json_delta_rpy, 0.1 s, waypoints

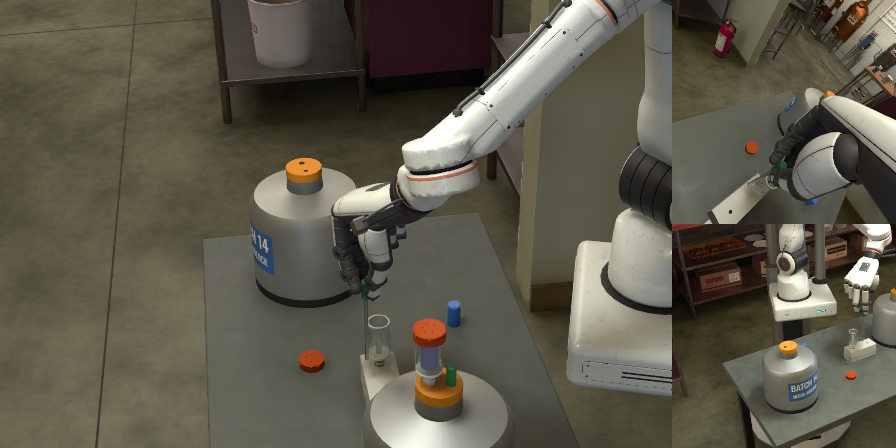R 475 222 1013, 2 -3 -100, 73 -68 4, 3, tips 21 54 177, 34 76 178, 9 79 178, -14 58 86, -31 57 78. Base. Camera 187 1495 1946, 21 -82 -54, -97 -22 -4

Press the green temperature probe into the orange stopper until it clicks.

{"arm": {"position": {"x": 51.5, "y": -47.3, "z": 33.7}, "rotation": {"roll": -0.5, "pitch": -0.2, "yaw": -3.1}, "grip": 0.00, "thumb": {"thumb_x": 0.3, "thumb_y": 4.6, "thumb_z": -0.9}, "index": {"index_x": -0.6, "index_y": -2.3, "index_z": -0.7}, "middle": {"middle_x": 0.0, "middle_y": -2.0, "middle_z": -0.9}, "ring": {"ring_x": -0.1, "ring_y": 0.1, "ring_z": -0.6}, "little": {"little_x": 0.9, "little_y": -0.1, "little_z": 0.9}}, "base": {"forward": -0.4, "left": 0.0, "turn_left": 0.0}}
